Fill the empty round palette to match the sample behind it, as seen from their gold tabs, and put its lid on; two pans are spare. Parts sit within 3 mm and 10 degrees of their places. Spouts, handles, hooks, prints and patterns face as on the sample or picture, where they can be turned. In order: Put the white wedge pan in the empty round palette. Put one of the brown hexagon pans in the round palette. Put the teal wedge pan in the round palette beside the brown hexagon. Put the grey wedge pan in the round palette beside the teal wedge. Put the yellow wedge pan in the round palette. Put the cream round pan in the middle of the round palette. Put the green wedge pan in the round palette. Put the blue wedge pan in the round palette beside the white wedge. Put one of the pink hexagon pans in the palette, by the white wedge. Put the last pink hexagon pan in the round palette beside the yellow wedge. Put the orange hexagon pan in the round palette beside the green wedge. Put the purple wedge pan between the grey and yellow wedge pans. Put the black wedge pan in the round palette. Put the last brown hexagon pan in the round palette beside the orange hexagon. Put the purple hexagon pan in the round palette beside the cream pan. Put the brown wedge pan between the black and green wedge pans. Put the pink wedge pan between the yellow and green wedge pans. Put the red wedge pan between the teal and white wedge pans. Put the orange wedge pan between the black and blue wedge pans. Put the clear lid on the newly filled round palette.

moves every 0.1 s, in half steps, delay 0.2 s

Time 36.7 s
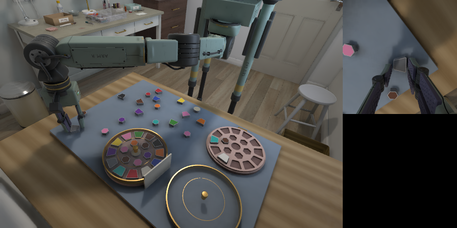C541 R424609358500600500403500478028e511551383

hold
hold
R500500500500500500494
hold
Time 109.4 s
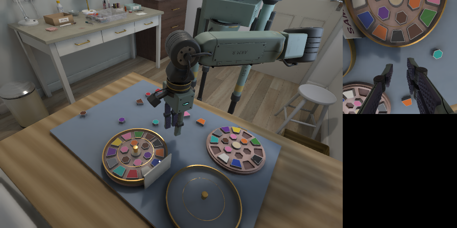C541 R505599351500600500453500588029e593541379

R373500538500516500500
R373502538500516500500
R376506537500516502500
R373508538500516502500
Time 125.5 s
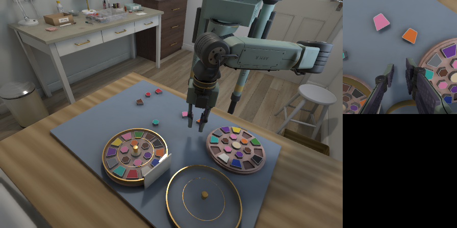C541 R520601362501600499599499489024e607549383

R395506582502464502500
R393508581502466502500e400464471
R393508580502466500500e393470473
R395506578500466500500e386504468
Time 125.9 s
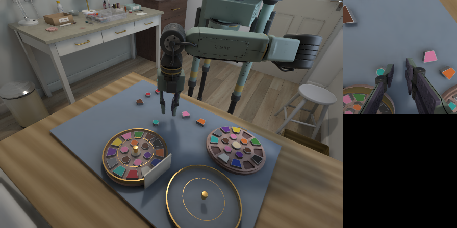C541 R497603380500600500599500516024e588542376

R400508577500466502500e383512475
R414508568502470502500
R442506543502480502500
R469502522500490502500
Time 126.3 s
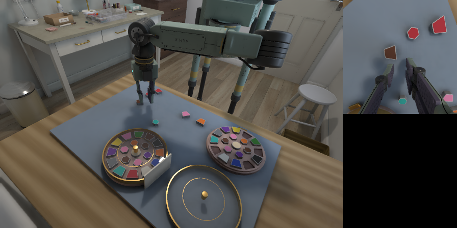C541 R479604395501600500593499537024e568542371

R488502508500496502500
hold
R500500498
hold
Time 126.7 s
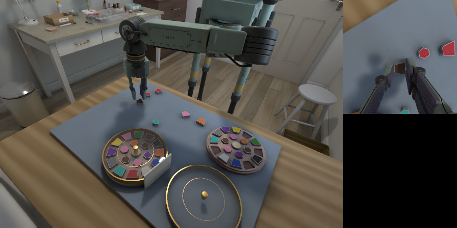C541 R473605399500600500590500544024e559541371

hold
R511478476
R523456452
R529446443
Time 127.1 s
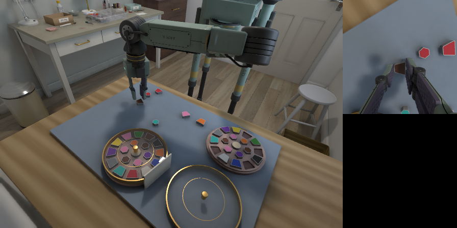C541 R473603397500600500590500543024e560541372

R527452449
R517472467
hold
hold
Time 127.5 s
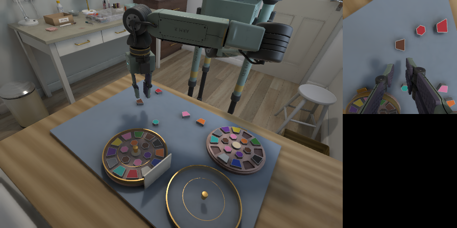C541 R479594387499600500590500544024e568539373

hold
R489520524500500500508
R475542548
R469552557
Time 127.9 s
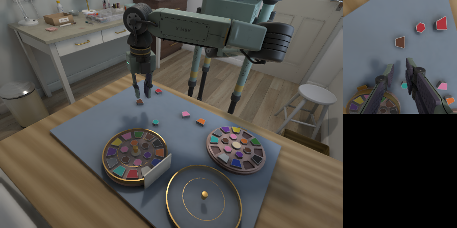C541 R478595389500600500590500544025e567539372

R475548552
R485532534500500500500
hold
hold
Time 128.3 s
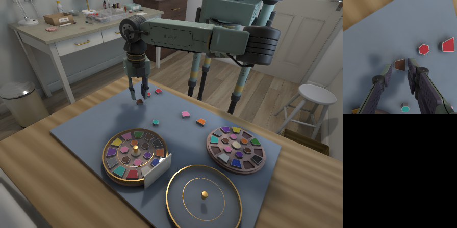C541 R473605399500600500590500543032e559541371

hold
hold
hold
R500508500
R500518500
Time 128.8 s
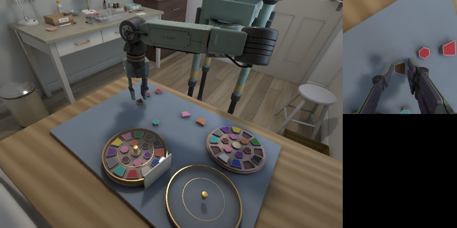C541 R473605399500600500590500544032e559541371

R500520500
R500516500
R500510500
hold
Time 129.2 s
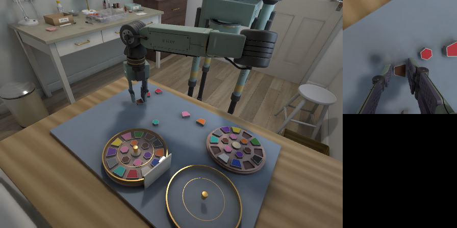C541 R473608399500600500590500544032e559542371

hold
hold
R500500502500500500488
hold
R500500500
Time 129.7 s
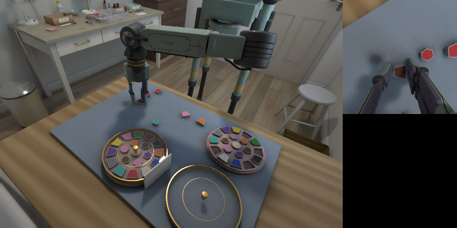C541 R473609399500600500590500544032e559543371

hold
hold
R500500500500500500493
R500490500500500500504
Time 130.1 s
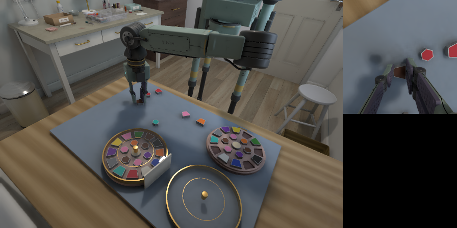C541 R473609399500600500590500544025e558543371

R500474500
R507468495500502500500
R521474488500504500500
R547482473500508500500
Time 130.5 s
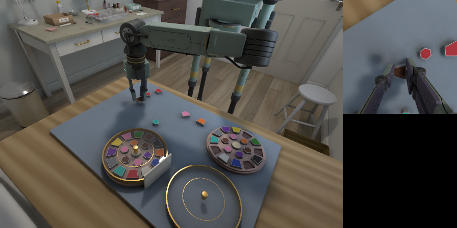C541 R473605399500600500590500543025e559541371

R579488455500516500500
R604490442500520498500
R611490438500522498500
R611492438500522498500
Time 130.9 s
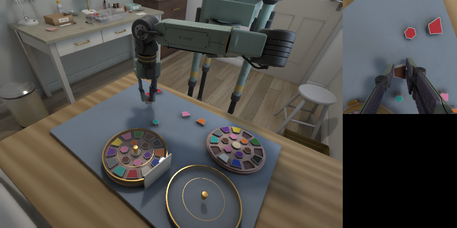C541 R486602391499600500594501535025e571542372

R614494436500524498500
R616494437500524498500
R616494435500522498500
R612494436498522498500
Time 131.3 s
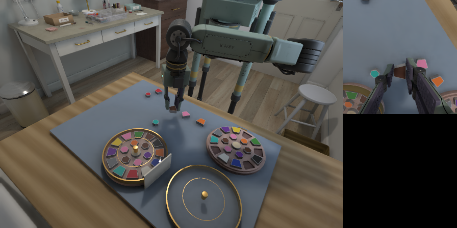C541 R513600376499600500599501516025e603550380

R614496436498524500500e582498567
R614498436500522500500e573490569
R614500434500522498500e559506558
R614504434498524498500e550500556
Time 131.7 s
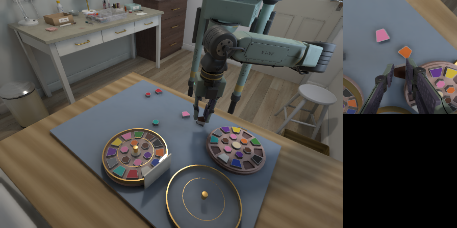C541 R535599364499600500600501502025e618553390

R612504436498522498500e542490554
R611502438498522500500e534502544
R609506437500522500500
R588512449500518498500
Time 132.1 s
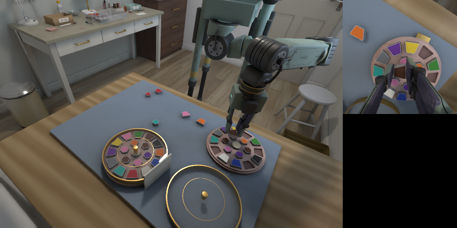C541 R559599349500600500599500485025e629552403

R558514465498512498500
R530512484498506498500
R509508494
hold
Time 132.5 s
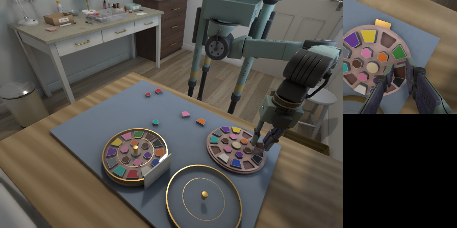C541 R577602340500600500596500473025e634556408

R498500500
hold
R500504500
R498514500
R498520500
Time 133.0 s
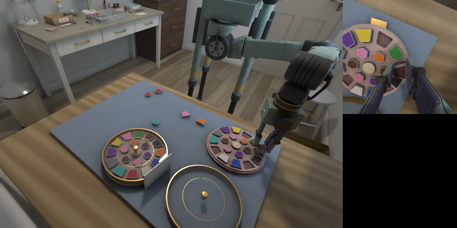C541 R577602340500600500596500473025e634556408

R498520500
R500514500
R500508500
hold
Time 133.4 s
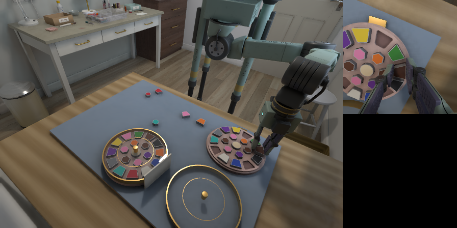C541 R577606340500600500596500473025e634558407

hold
hold
R498500500500500502510
R498500500500500502503
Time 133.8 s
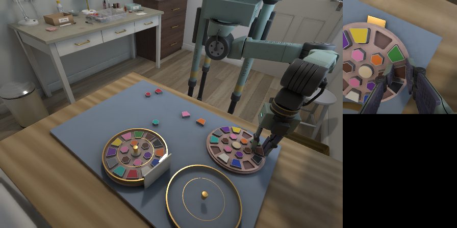C541 R577607340500600500596500473025e634558408

R500492500
R500480500
R495474505500504500500
R483482513500510500500
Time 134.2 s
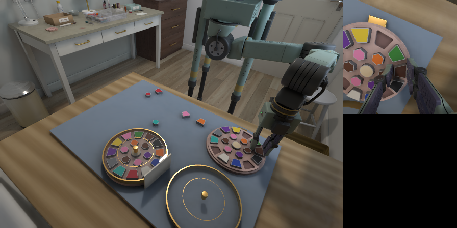C541 R576605340500600500596501473028e634558408

R461490529500520500500
R434492549500534500500
R417494564500544498500
R409496571500548500500
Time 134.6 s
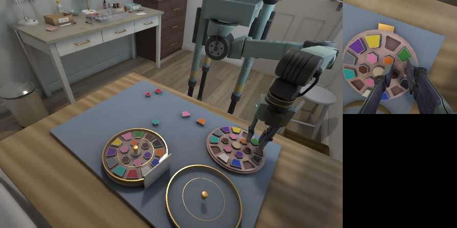C541 R570602344499600500593501463028e634557407

R409498571500548500500
R407498570500548500500
R405502570502548500500
R408506568502546500500
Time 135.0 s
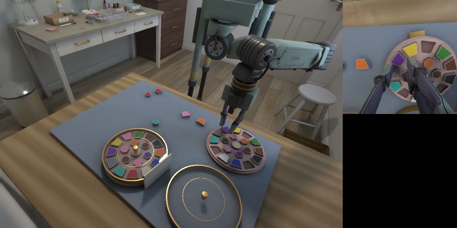C541 R551601359501600499574499432028e630556403

R410510569502548502500
R412516567502546502500e445496450
R427518554502536500500e450498455
R451512539502526500500
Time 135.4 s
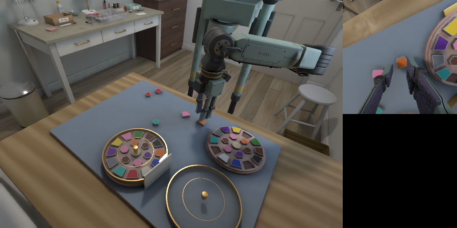C541 R532603375500600499546499411028e621556392

R473506521502514502500
hold
R498502500
R500500498500500500500
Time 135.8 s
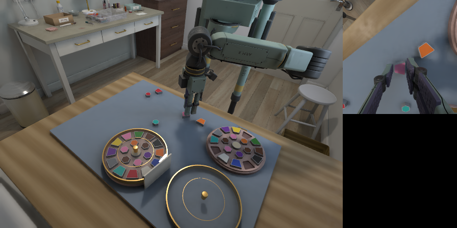C541 R522605382500600500530500405028e612555385

R500500500
R500504500500500500505
R500514500
R500520500
R500520500
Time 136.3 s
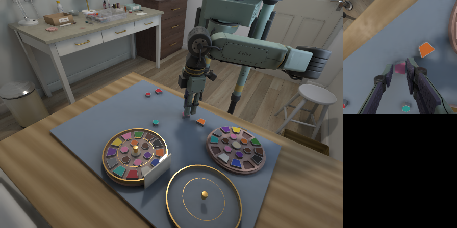C541 R522606382500600500530500405028e612556384

R500512500
R500506500
hold
hold
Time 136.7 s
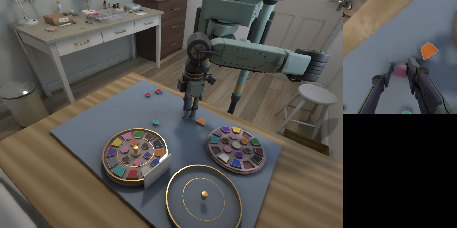C541 R522609382500600500530500405033e612558384

hold
hold
hold
R500500500500500500487
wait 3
